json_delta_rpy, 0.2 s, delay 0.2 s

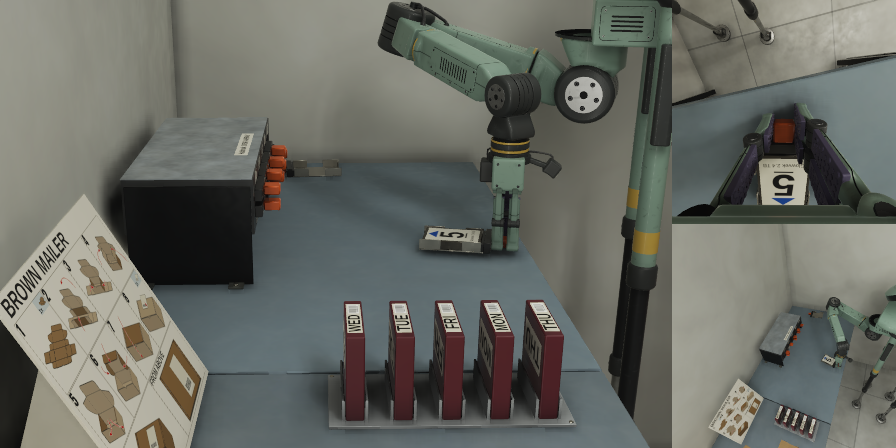R 346 273 25, -1 0 -100, -4 100 0, 23. Base. Camera 264 1783 549, 23 -92 -32, -97 -24 0

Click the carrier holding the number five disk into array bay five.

{"arm": {"position": {"x": 23.7, "y": -18.1, "z": 26.0}, "rotation": {"roll": 0.0, "pitch": -0.1, "yaw": 1.4}, "grip": 0.10}}
